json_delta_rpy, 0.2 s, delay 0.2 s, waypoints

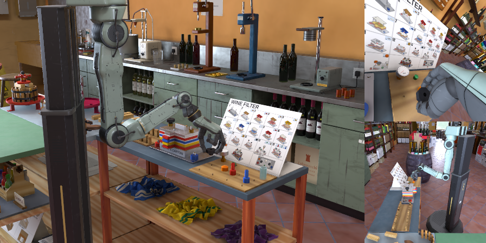R 484 167 93, 1 -1 -100, 99 -12 1, 36, tips 20 28 149, 30 83 149, 8 83 150, -13 51 67. Base. Camera 353 -1784 763, 0 96 -27, 100 0 -1

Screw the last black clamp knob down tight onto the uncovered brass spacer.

{"arm": {"position": {"x": -9.7, "y": 23.7, "z": 11.6}, "rotation": {"roll": 1.1, "pitch": 0.3, "yaw": 14.0}, "grip": 0.19, "thumb": {"thumb_x": 0.9, "thumb_y": 17.7, "thumb_z": -3.9}, "index": {"index_x": -0.9, "index_y": -6.4, "index_z": -1.6}, "middle": {"middle_x": 0.3, "middle_y": -9.5, "middle_z": -3.0}, "ring": {"ring_x": 0.0, "ring_y": -0.2, "ring_z": 0.3}}, "base": {"forward": 0.1, "left": 0.0, "turn_left": 0.0}}
